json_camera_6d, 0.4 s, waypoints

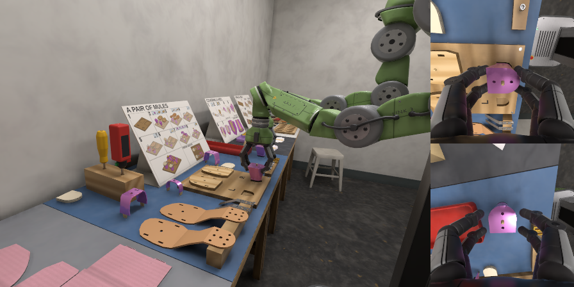R 238 7 1115, -3 97 25, 84 16 -51, 61, tips 18 -39 146, 18 38 146, -18 38 146, -18 -39 146. L 149 85 791, -3 97 25, 91 13 -39, 40, tips 19 27 146, 18 -29 146, -18 -29 146, -18 27 146. Base. Camera 347, 4 -97 -26
{"right": {"position": [0.238, 0.007, 1.115], "rotation": [0.535, -0.198, 0.821, 0.844, 0.161, -0.511], "gripper": 0.061, "thumb": [0.018, -0.039, 0.146], "index": [0.018, 0.038, 0.146], "middle": [-0.018, 0.038, 0.146], "ring": [-0.018, -0.039, 0.146]}, "left": {"position": [0.149, 0.085, 0.791], "rotation": [0.413, -0.211, 0.886, 0.910, 0.132, -0.393], "gripper": 0.040, "thumb": [0.019, 0.027, 0.146], "index": [0.018, -0.029, 0.146], "middle": [-0.018, -0.029, 0.146], "ring": [-0.018, 0.027, 0.146]}, "base": [0.000, 0.000, 0.000]}

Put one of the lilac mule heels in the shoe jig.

{"right": {"position": [0.238, 0.014, 1.117], "rotation": [0.534, -0.198, 0.822, 0.844, 0.165, -0.510], "gripper": 0.061, "thumb": [0.018, -0.039, 0.147], "index": [0.018, 0.039, 0.146], "middle": [-0.018, 0.038, 0.146], "ring": [-0.018, -0.039, 0.146]}, "left": {"position": [0.149, 0.094, 0.793], "rotation": [0.413, -0.211, 0.886, 0.910, 0.133, -0.393], "gripper": 0.025, "thumb": [0.019, 0.010, 0.140], "index": [0.019, -0.004, 0.138], "middle": [-0.017, -0.004, 0.138], "ring": [-0.017, 0.004, 0.139]}, "base": [0.000, 0.000, 0.000]}
